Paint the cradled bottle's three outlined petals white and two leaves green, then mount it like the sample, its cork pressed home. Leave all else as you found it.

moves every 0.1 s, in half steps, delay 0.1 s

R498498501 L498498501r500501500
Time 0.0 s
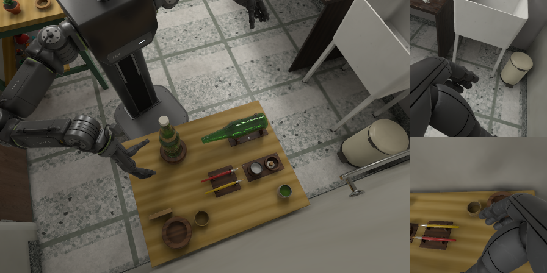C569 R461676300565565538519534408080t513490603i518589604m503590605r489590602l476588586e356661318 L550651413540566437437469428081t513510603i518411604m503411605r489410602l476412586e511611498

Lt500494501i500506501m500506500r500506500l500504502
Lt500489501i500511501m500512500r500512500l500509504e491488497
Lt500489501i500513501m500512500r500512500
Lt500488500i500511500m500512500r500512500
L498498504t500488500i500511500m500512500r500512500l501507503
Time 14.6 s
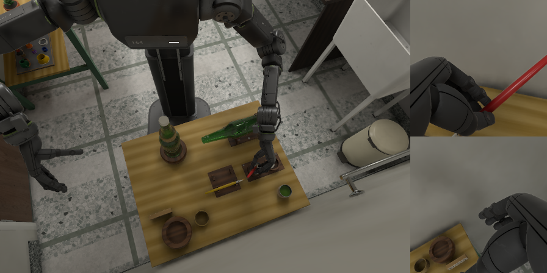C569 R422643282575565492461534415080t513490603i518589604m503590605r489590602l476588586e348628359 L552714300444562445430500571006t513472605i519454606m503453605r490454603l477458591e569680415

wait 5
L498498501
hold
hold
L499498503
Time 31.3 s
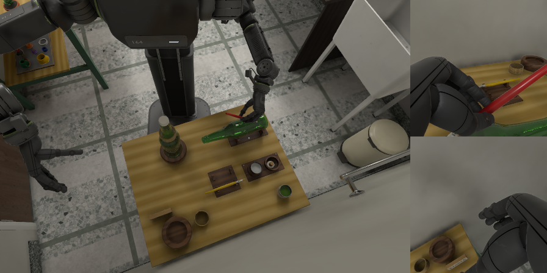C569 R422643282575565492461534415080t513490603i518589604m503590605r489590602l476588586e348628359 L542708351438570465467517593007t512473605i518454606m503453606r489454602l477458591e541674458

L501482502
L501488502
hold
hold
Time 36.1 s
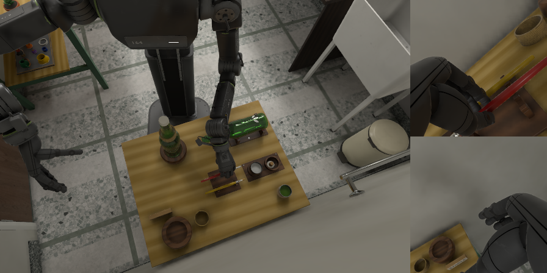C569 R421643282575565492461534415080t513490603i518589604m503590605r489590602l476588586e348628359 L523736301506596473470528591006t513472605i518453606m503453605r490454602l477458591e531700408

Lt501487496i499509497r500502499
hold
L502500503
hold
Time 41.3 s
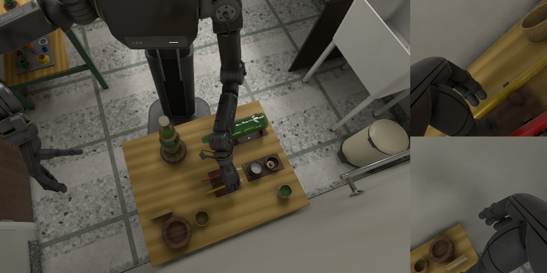C569 R421643282575565492461534415080t513490603i518589604m503590605r489590602l476588586e348628359 L527741290507597475468526591023t513479604i517443606m504443605r489443603l476441592e533699396

Lt500495500i500507500m500505500r500506500l500505500
Lt500495500i500506500m500505500r500506500l500505500
Lt500495500i500506500m500505500r500506500l500505500
Lt500495500i500503499m500505500r500506499l500505500
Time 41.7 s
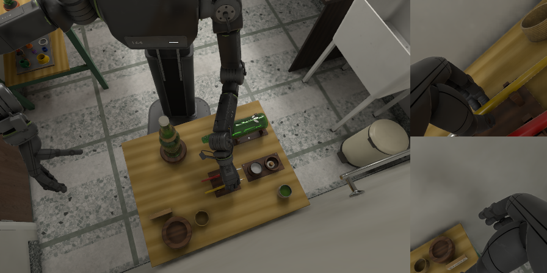C569 R421643282575565492461534415080t513490603i518589604m503590605r489590602l476588586e348628359 L527741290507597475468526591010t513473605i517451606m504450605r489451603l477448592e533699396

Lt500500499i500502499m500505500r501501499l500505500
Lt500494498i500505498m500501499r501503499l500507500
Lt501489497i500508498
Lt501486496i500509497m500502498r500502499
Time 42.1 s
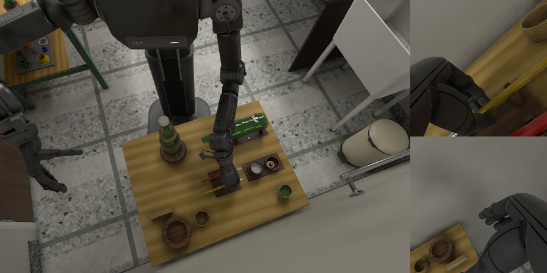C569 R421643282575565492461534415080t513490603i518589604m503590605r489590602l476588586e348628359 L527741290507597475468526591008t513473605i518452606m504453606r489452603l477454592e533699396

Lt501487496r500503499
Lt501488496
hold
hold
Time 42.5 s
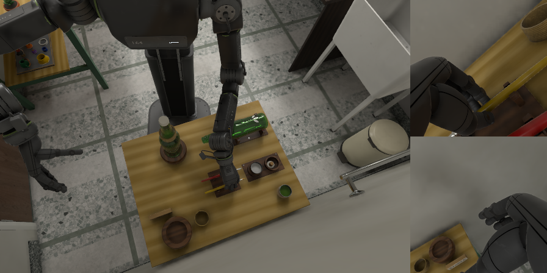C569 R421643282575565492461534415080t513490603i518589604m503590605r489590602l476588586e348628359 L527741290507597475468526591007t513472605i519453606m504452605r489452603l477457592e533699396

L501480502
L501458502
L504428502499500503500
L510412500499498506500
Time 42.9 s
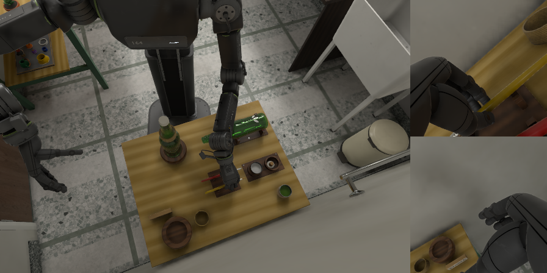C569 R421643282575565492461534415080t513490603i518589604m503590605r489590602l476588586e348628359 L527739290507597475468526591007t513472605i519453606m504452605r489453603l477458592e533699396

L531412496496496515500
L551426489493492525500
L572450484490490531500
L581470483489488537500
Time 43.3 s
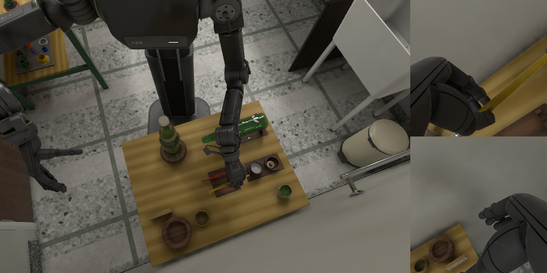C569 R421643282575565492461534415080t513490603i518589604m503590605r489590602l476588586e348628359 L531724289500596473464525590007t514472605i519453606m504453605r489453603l477458592e538698396

L586482484487488538500
L586488484487486538500
L584488484487486538500
L584488484487486538500
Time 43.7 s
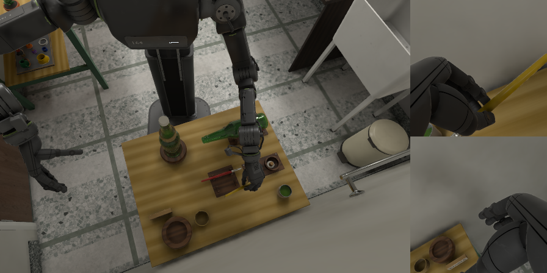C569 R422643282575565492461534415080t513490603i518589604m503590605r489590602l476588586e348628359 L545720285481592466452521585007t514472605i519453606m504453605r489453603l477458592e546695395

L584488484488486540500
L584490484488486540500
L584490484487488538500
L582490485487488538500
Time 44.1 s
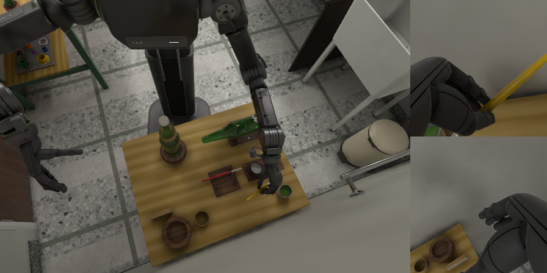C569 R422643282575565492461534415080t513490603i518589604m503590605r489590602l476588586e348628359 L559718282463583458441514579007t514472605i519453606m504453605r489453603l477458592e553691394

L582488485487486538500
L577488485489486537500
L564490487490488531500
L548492491492492523500
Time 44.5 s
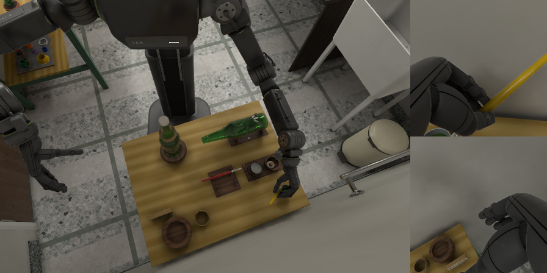C569 R422643282575565492461534415080t513490603i518589604m503590605r489590602l476588586e348628359 L573716278448569449433504574007t514472605i519453606m504453605r489453603l477458592e559687390

L527496496
hold
hold
hold
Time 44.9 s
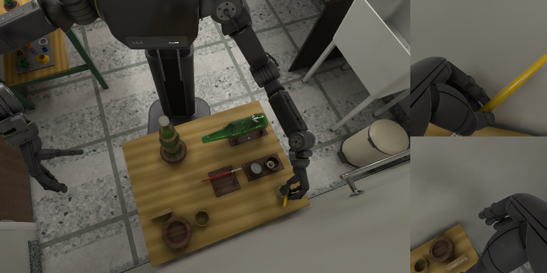C569 R422643282575566492461534415080t513490603i518589604m503590605r489590602l476588586e348628359 L579715277443561445430500571007t514472605i519453606m504453605r489453603l477458592e561685388

hold
hold
L498498501
L497498502
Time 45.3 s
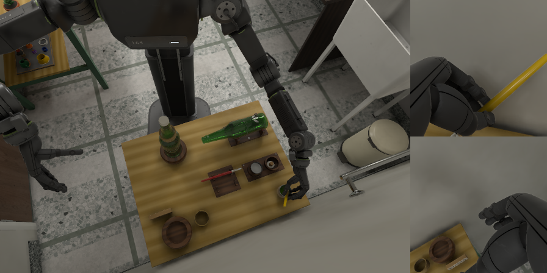C569 R422643282575565492461534415080t513490603i518589604m503590605r489590602l476588586e348628359 L579715277444561445430500571007t514472605i519453606m504453605r489453603l477458592e561685388

hold
hold
L498498501
hold
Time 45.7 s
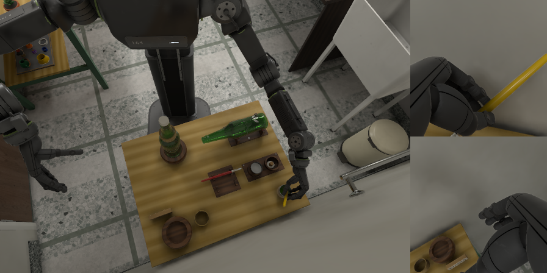C569 R422643282575565492461534415080t513490603i518589604m503590605r489590602l476588586e348628359 L579715277444561445430500571007t514472605i519453606m504453605r489453603l477458592e561685388

hold
L503514501
L506530498
L506542498
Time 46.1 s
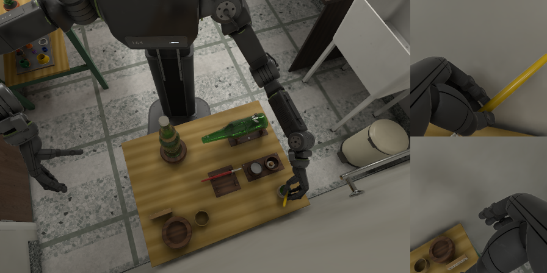C569 R422643282575565492461534415080t513490603i518589604m503590605r489590602l476588586e348628359 L579715276444561445430500571007t514472605i519453606m504453605r489453603l477458592e561685388

L504544499
L501542502501498502500
L499536503
L499524503
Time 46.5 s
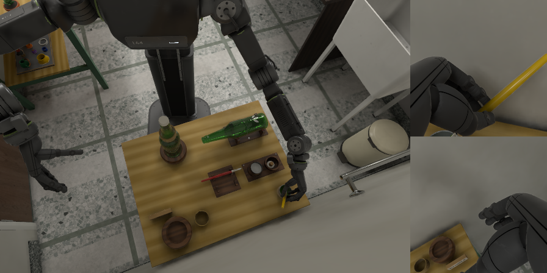C569 R422643282575566492461534415080t513490603i518589604m503590605r489590602l476588586e348628359 L580723276444561445430500571007t514472605i519453606m504453605r489453603l477458592e559686385

L499510503
L499492503
L499478503
L499458503
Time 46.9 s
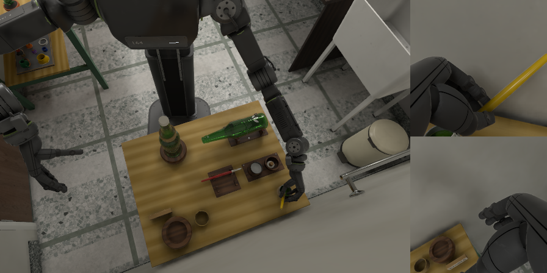C569 R422643282575566492461534415080t513490603i518589604m503590605r489590602l476588586e348628359 L580726276444561444429499571007t514472605i519453606m504453605r489453603l477458592e558686384

L501438502t499488496i498509497r501503499
L501412502
L496398505499502498500
L478394528498508497500e531486542
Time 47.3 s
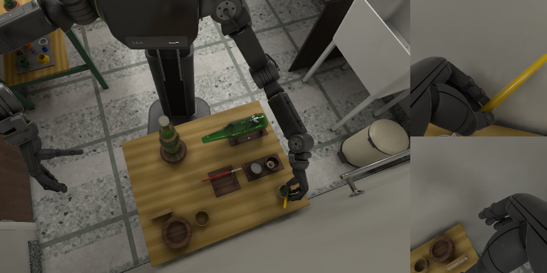C569 R422643282575565492461534415080t513490603i518589604m503590605r489590602l476588586e348628359 L580718276444561445429499571007t513472605i518453606m504453605r489454603l477458592e561685387

L460406552495514493500
L450438569495516493500
L448470570495516493500
L449492567494516495500
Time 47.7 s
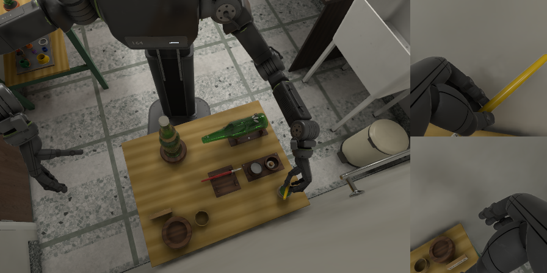C569 R422643282575565492461534415080t513490603i518589604m503590605r489590602l476588586e348628359 L575700283443563447433503575007t513472605i517453606m504453605r490454602l477458592e566683396

L449500564494518495500
L452502565494518495500
L452502565495518493500
L453502566495516493500
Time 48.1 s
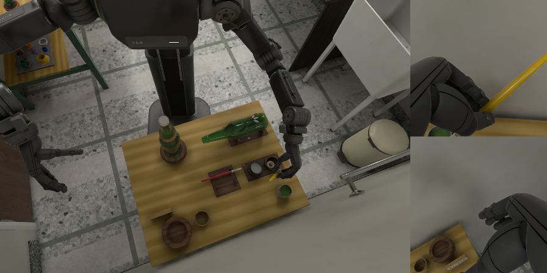C569 R422643282575565492461534415080t513490603i518589604m503590605r489590602l476588586e348628359 L566699294441563450441508580007t513472605i517453606m504453605r490454602l477458592e565684408

L453502566495516493500
L453502566495516493500
L453502566495516493500
L453502566495516493500
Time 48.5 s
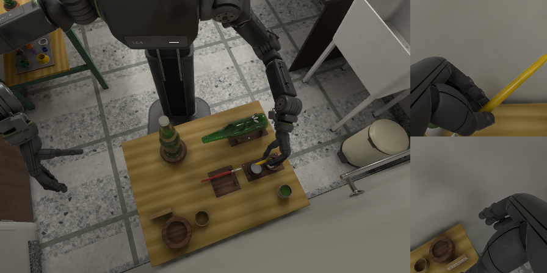C569 R422643282575565492461534415080t513490603i518589604m503590605r489590602l476588586e348628359 L558700306439565454449513585007t513472605i517453606m504453605r490454602l477458592e564683420

L455500565495516493500
L455502565495516493500
L455502565495516493500
L455502565495516493500
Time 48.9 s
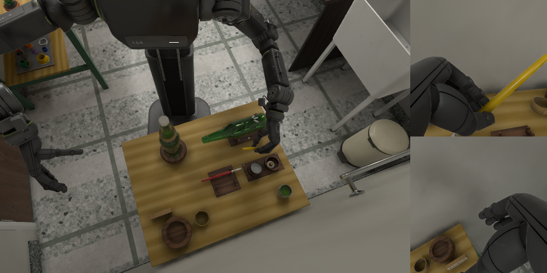C569 R422643282575565492461534415080t513490603i518589604m503590605r489590602l476588586e348628359 L550700317438566458458517589007t513472605i517453606m504453605r490454602l477458592e563680431

L455502565495516493500
L455502565495516493500
L456502567495516493500
L456502567495516493500
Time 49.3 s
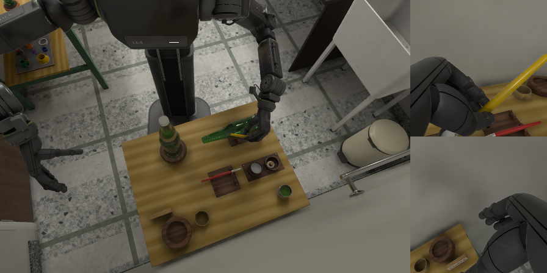C569 R422643282575565492461534415080t513490603i518589604m503590605r489590602l476588586e348628359 L543701328437568461466521592007t513472605i517453606m504453605r490454602l477458592e560676442

L456502567495516493500
L458502566495516493500
L458504566495516493500i500508497r500501499
L459504564495516493500
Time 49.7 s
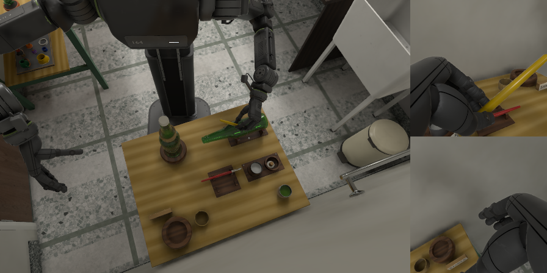C569 R422643282575565492461534415080t513490603i518589604m503590605r489590602l476588586e348628359 L534701341437570466477525594007t513472605i517453606m504453605r490454602l477458592e558669451

L459506564495516493500e455480548
L461518566497514495500e434492548
L464532564497510495500
L471540554
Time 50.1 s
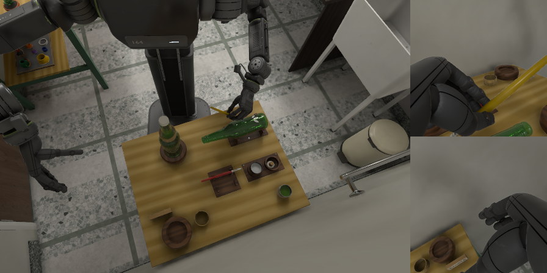C569 R422643282575565492461534415080t513490603i518589604m503590605r489590602l476588586e348628359 L527703352437572469487529595007t513472605i517453606m504453605r490454602l477458592e551665460

L482540541t500488496r500501500
L492526523500502500500
L500514510
hold
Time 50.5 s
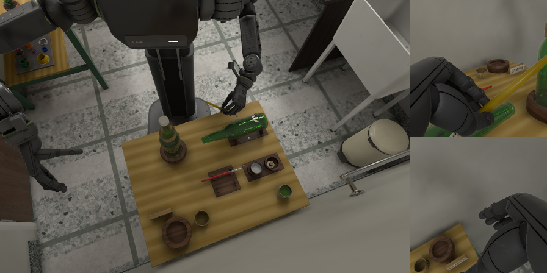C569 R421643282575565492461534415080t513490603i518589604m503590605r489590602l476588586e348628359 L523709360437572470489530595007t513472605i517453606m504453605r489453603l477458592e542665465

hold
hold
hold
hold
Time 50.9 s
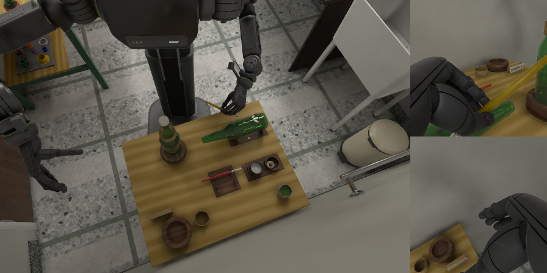C569 R422643282575565492461534415080t513490603i518589604m503590605r489590602l476588586e348628359 L523710360437572471490530595007t513472605i517453606m504453605r489453603l477458592e542665465

hold
L502500503
hold
hold
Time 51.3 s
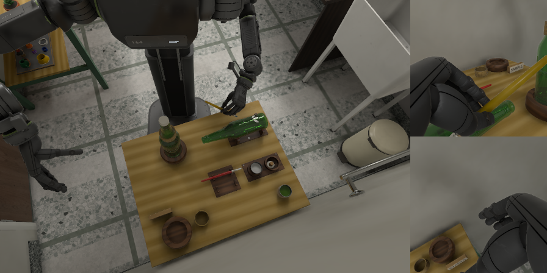C569 R421643282575565492461534415080t513490603i518589604m503590605r489590602l476588586e348628359 L523710360437572471490530595007t513472605i517453606m504453605r489453603l477458592e542665465

hold
L503508493
L504518488
L506516484
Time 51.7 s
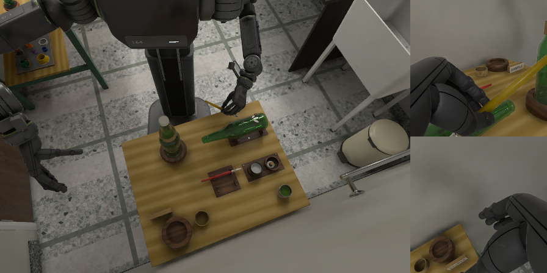C569 R421643282575565492461534415080t513490603i518589604m503590605r489590602l476588586e348628359 L524710360437572471490530595007t513472605i517453606m504453605r489453603l477458592e542665465

L504508485
L504498485
L503492486
L503488483
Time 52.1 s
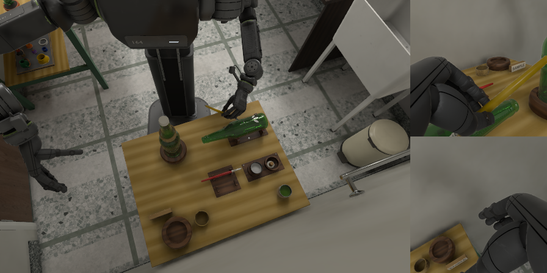C569 R422643282575565492461534415080t513490603i518589604m503590605r489590602l476588586e348628359 L524712357437572471490530595007t513472605i517453606m504453605r489454603l477458592e544668462

L504488481
L505490475
L506492474
L507496471
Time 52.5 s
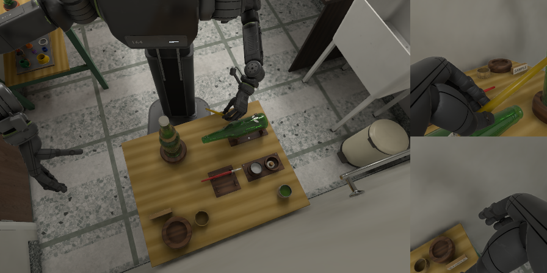C569 R421643282575565492461534415080t513490603i518589604m503590605r489590602l476588586e348628359 L525711353437572471490530595006t513472605i517453606m504453605r489454603l477458592e547669459

L506498474
L505492482
L502484496
L502480513
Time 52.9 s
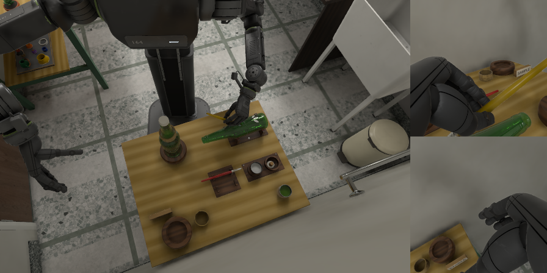C569 R422643282575565492461534415080t513490603i518589604m503590605r489590602l476588586e348628359 L526710348437572471490530595006t513472605i517453606m504453605r489454603l477458592e550671455

L503484529
L504490541
L505498543
L504502531
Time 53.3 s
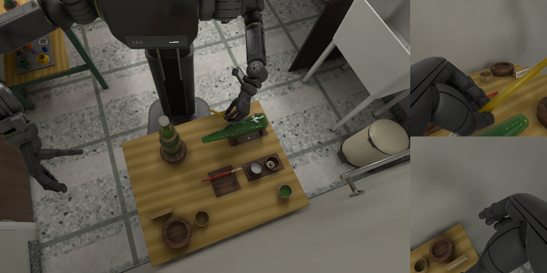C569 R422643282575565492461534415080t513490603i518589604m503590605r489590602l476588586e348628359 L526707352437572471490530595006t513472605i517453606m504453605r489453603l477458592e549668459

hold
L501500504
hold
hold
